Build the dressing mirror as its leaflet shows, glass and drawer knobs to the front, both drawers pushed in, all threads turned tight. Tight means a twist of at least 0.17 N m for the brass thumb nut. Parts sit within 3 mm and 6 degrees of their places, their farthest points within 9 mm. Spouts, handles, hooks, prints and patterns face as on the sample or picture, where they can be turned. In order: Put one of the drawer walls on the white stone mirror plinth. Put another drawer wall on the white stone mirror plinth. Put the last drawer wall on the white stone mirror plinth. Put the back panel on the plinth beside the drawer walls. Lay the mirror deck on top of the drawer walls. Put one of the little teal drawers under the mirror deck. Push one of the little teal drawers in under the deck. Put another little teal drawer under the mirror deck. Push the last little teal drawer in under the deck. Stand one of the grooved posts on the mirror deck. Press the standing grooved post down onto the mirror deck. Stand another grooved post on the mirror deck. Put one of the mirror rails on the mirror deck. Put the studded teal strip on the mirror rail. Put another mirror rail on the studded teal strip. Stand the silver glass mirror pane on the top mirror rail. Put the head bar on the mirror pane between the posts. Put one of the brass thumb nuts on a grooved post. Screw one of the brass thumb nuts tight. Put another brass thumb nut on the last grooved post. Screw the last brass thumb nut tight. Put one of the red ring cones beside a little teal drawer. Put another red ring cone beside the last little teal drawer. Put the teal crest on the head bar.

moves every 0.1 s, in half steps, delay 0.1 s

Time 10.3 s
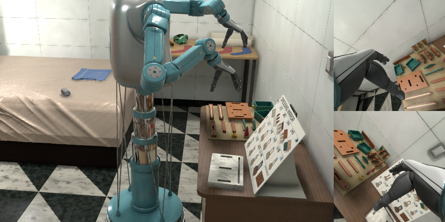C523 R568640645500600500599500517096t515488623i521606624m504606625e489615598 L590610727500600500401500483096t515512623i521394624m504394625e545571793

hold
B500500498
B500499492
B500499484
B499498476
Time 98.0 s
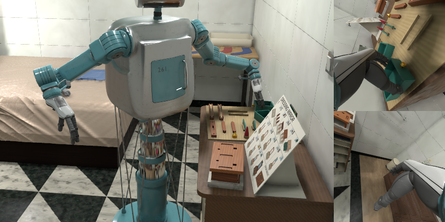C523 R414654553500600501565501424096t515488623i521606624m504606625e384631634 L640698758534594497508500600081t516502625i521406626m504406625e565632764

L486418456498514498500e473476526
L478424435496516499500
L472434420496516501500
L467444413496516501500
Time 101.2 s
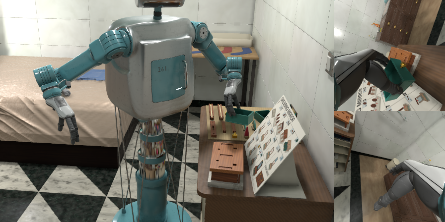C523 R414654553500600501565501424096t515488623i521606624m504606625e384630634 L577663632530592475549508587081t515502625i521406626m504406625e582647730

L432506412502492498500e456542381
L430506413502492498500e449528388
L428510415502490498500
L427512418502490498500e457506403
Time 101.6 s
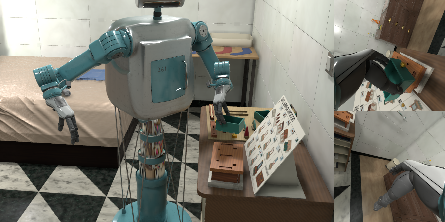C523 R414654553500600501565501424096t515488623i521606624m504606625e383630634 L561664611534592479543505590081t515502625i521406626m504406625e570657698

L425514420504490499500e480488406
L424516422502488500500e481482410
L422520425502488498500e456486419
L416526432502488498500e438492430
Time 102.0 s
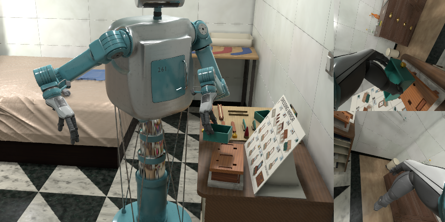C523 R414654553500600501565501424096t515488623i521606624m504606625e383631634 L548667596536592484536502593081t515502625i521406626m504406625e566655683

L413530439500488500500e449482433
L414542453500488500500e471476441
L422554470500490500500e483474450
L445568491500490500500e496482472
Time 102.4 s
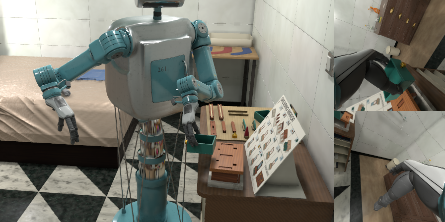C523 R414654553500600501565501424096t515488623i521606624m504606625e384631634 L527675582540591489526501597081t515502625i521406626m504406625e555650666

L469574507500492500500e508490490
L498576511500494502500e522492499
L518570506500496502500e531490500
L523552501e526490498
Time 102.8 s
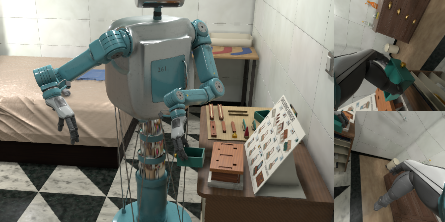C523 R414654553500600501565501424096t515488623i521606624m504606625e384630634 L522688583541591491521500598081t515502625i521406626m504406625e557649664

L518534498i499510500m501507500e518492496
L508516498e511492494
Le509492492
hold
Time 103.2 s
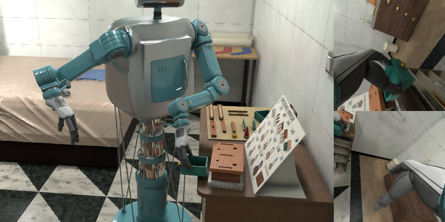C523 R414654553500600501565501424096t515488623i521606624m504606625e384631634 L526697582540591491520500598081t515502625i521406625m504406625e561646663

hold
hold
L507502494499500494500
L514506489498500490500
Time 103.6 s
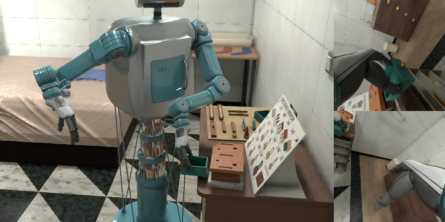C523 R414654553500600501565501424096t515488623i521606624m504606625e384631634 L526697582540591491520500598081t515502625i521406625m505406625e562646663

L510508490498500492500
L505510495
L506504501500504502500
L513498503501508506500
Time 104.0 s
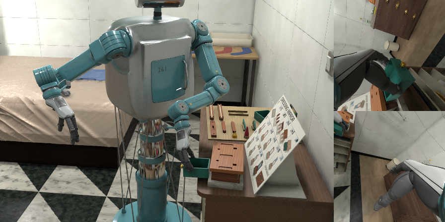C523 R414654553500600501565501424096t515488623i521606624m504606625e384631634 L528698581545589491520500598081t515502625i521406625m505406625e561646662

L515496505501510506500
L513498505500508502500
L508498509500506502500
L506496509501502504500
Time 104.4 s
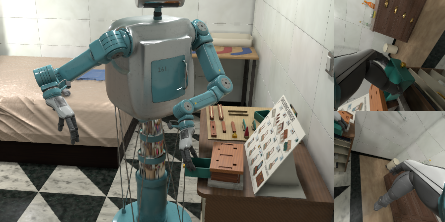C523 R414654553500600501565501424096t515488623i521606624m504606625e384631634 L530698581541590489526500597081t515502625i521406625m505406625e565645664

L511496502501496504500
L515498493500492502500
L517498486500490502500
L519496486500490502500
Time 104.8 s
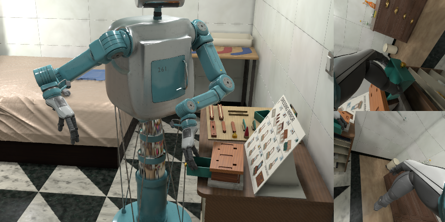C523 R414654553500600501565501424096t515488623i521606624m504606625e384631634 L532697582539591490524501597081t515502625i521406625m505406625e567645665

L522498489500494502500
L525498493
L527498494
L525500495
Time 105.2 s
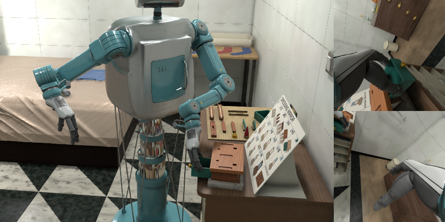C523 R414654553500600501565501424096t515488623i521606624m504606625e384631634 L538697580539592492520500598081t515502625i521406625m505406625e569644665

L518500496
L510500498
L506500499
hold
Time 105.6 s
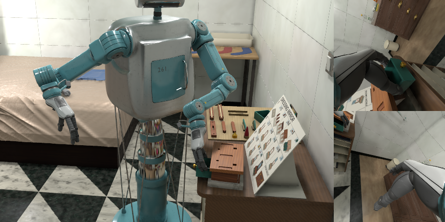C523 R414654553500600501565501424096t515488623i521606624m504606625e384631634 L541697579539592492520501598081t515502625i521407625m505406625e570644665

hold
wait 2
L498502500t500491501i500505501m500503500
Lt500501500i500501500m500501500e503494495
Li500499500m500499500
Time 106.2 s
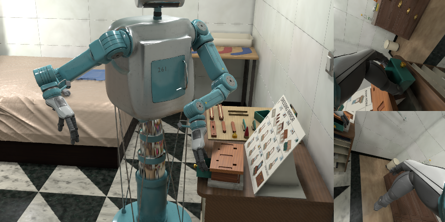C523 R414654553500600501565501424096t515488623i521606624m504606625e384631634 L541697579539592492520501598082t515503624i521406625m504406625e570643665

L498498500t500501500i500498500m500498500
L486498503t500501500i500498500m500497500
L469500507t500502500i500497500m500497500
L448502515500500502500t500507499i500491499m500491500
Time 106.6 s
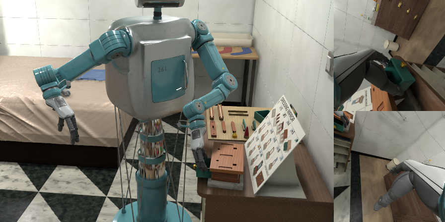C523 R414654553500600501565501424096t515488623i521606624m504606625e384630634 L540697579539592492520501598086t515505624i521404625m504404625e570643665

L436504526501500504500t500507499i500491499m500491500
L449508546502500510500
L468514562505500515500
L485516565505498515500
